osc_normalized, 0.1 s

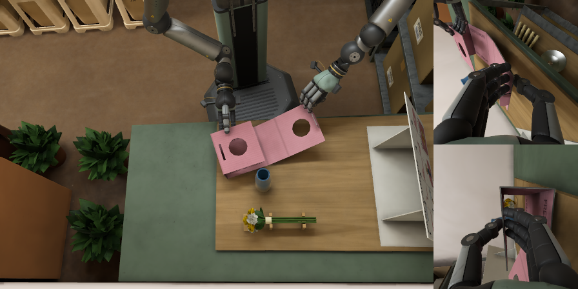R 454 -181 915, 98 -17 -6, -6 0 -100, 0, tips 0 -12 145, 23 3 144, 0 4 145, -23 5 146. L 437 122 930, 31 -67 -68, -6 70 -71, 0, tips 0 18 145, 23 0 146, 0 0 146, -23 2 146. Base. Camera 980 -184 2176, -36 -3 -93, 21 97 -11

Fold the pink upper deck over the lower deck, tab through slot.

[0.000, -0.005, -0.023, -0.029, -0.010, 0.005, 1.00, 0.000, 0.000, 0.000, 0.000, 0.000, 0.000, 0.000, 0.000, 0.000, 0.000, -0.007, -0.001, 0.010, 0.071, -0.031, -0.001, 0.002, -0.015, 1.00, 0.000, -0.006, -0.006, 0.000, 0.009, -0.002, 0.000, 0.000, 0.000, 0.000, 0.009, -0.006, 0.000, 0.000, 0.000]
